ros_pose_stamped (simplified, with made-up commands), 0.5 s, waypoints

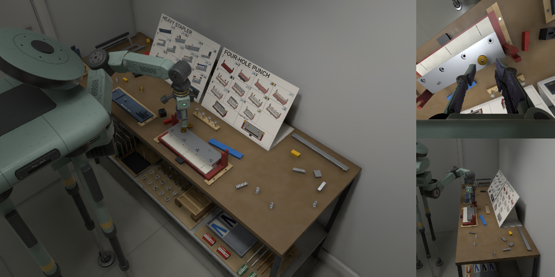R 587 -52 124, 0 0 -100, 49 87 0, 40. Base. Camera -123 -926 1201, 48 49 -73, 71 -70 0
pose: {position: {x: 0.5867, y: -0.0523, z: 0.1241}, orientation: {x: 0.254, y: 0.967, z: 0.002, w: 0.001}}
gripper: {position: 0.0399}
base: {forward: 0.0000, left: 0.0000, turn_left: 0.000}

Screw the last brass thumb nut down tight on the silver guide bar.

pose: {position: {x: 0.6004, y: -0.0445, z: 0.1373}, orientation: {x: -0.043, y: 0.999, z: -0.001, w: 0.003}}
base: {forward: 0.0000, left: 0.0001, turn_left: 0.000}
